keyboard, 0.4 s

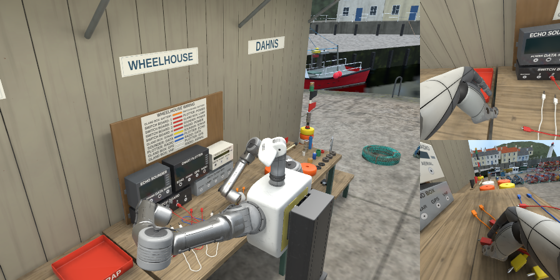R 131 1151 1694, -35 77 54, 84 -1 55, 11, tips 15 32 134, 17 70 135, 7 47 80, -11 43 71. L -293 916 1119, 12 90 41, 96 0 -28, 18, tips 15 -27 134, 16 -76 136, 7 -47 80, -11 -43 71. Base. Camera 1168, -1 38 92, 100 3 0

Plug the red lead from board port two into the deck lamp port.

R> f1 x7 thumb 0 2 0 index 0 -2 0 L> x1
